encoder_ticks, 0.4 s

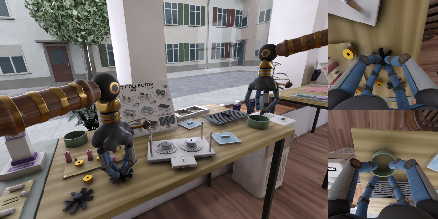R joints 101 72 -111 109 66 -77 -30, 435 -604 94, 0 0 -100, 72 70 0, 49, tips 0 -34 179, 35 0 179, 0 34 179, -35 0 179. L joints 62 46 -113 117 42 -93 97, 478 141 28, 0 0 -100, -83 -56 0, 17, tips 0 19 179, 20 0 181, 0 -18 179, -18 1 181. Torso joints 481. Base. Camera 8 219 378, 83 -47 -31, -51 -86 -6
3197,2871,783,3286,2795,1173,1706,49,0,-34,179,35,0,179,0,34,179,-35,0,179,2754,2572,764,3375,2522,987,3147,17,0,19,179,20,0,181,0,-18,179,-18,1,181,481,0,0,2048

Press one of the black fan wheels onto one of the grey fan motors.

3197,2872,783,3287,2796,1173,1705,49,0,-34,178,36,0,179,0,34,178,-36,0,178,2751,2574,776,3393,2530,965,3155,2,0,12,175,3,0,172,0,-6,173,-3,0,173,481,0,0,2048
